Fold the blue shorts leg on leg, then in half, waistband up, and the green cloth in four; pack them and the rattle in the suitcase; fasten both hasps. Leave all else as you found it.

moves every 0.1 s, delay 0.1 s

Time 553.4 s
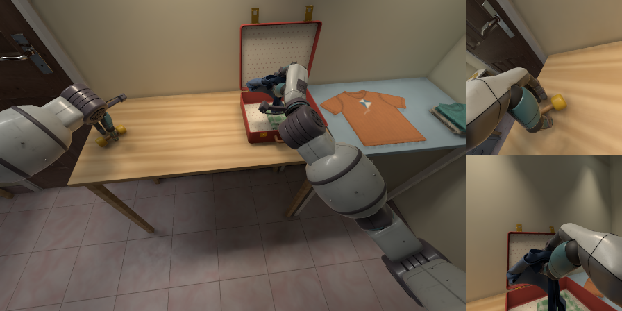C555 R538595393473553580549435559000t520544654i532564655m507565656e612636260 L377643377498600501577502436045t521475653i529409655m506409654e351584251 E494554

R520505514504506507500 L500504500
R519506513503506507500
R517505512504506507500
R515505510504505507500
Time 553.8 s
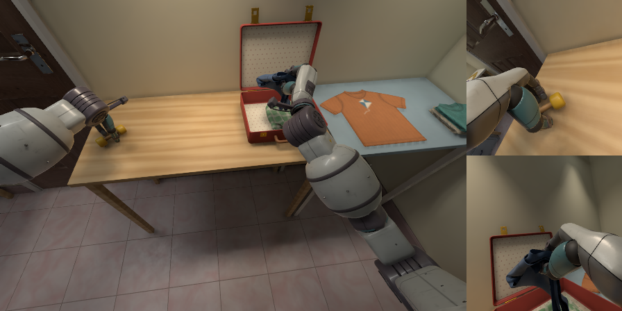C555 R547597400475546585560438551000t520544654i532564655m507565656e607640257 L377644377498600501577502436045t521475653i529409655m506409654e351585252 E494554

R514507509503504506500
R513508509503504506500e488507496
R511512508502504506500e487508496
R510514507502504506500i497477489e486508495
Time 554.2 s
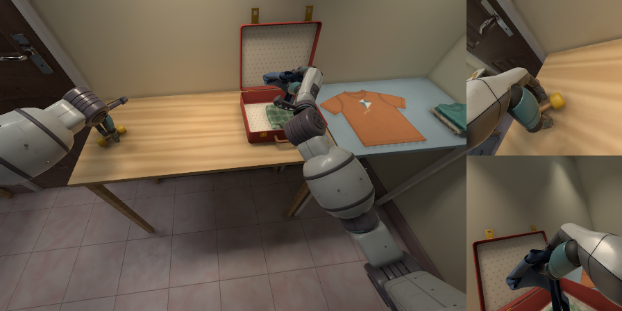C555 R552600404476540589569443544000t520544654i532564655m507565656e602643255 L377644377498600501577502436045t521475653i529409655m506409654e351585252 E494554

R509516506502504505500e486508494
R507515506502503505500
R507515505502503504500i499476489
R506513504501502504500
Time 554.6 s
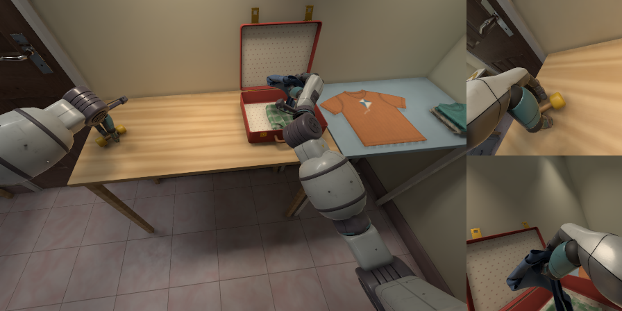C555 R556606407477536591575447540001t519544654i529565655m507565656e596646252 L377644377498600501577502437045t521475653i529409655m506409654e351585251 E494554

R505512503501502503500
R503506502
hold
R500500500
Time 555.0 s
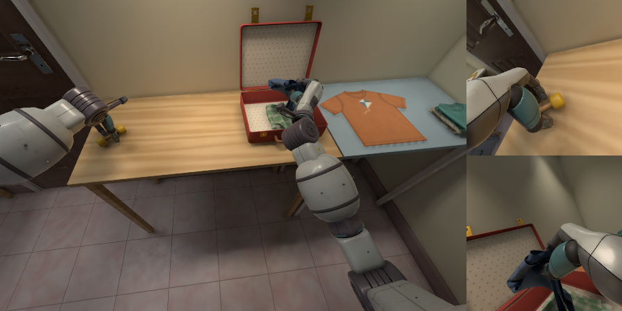C555 R558610408478534592578449537001t519544654i529564655m507565656e594647251 L377644377498600501577502437045t521475653i529409655m506409654e351585251 E494554

hold
hold
hold
hold
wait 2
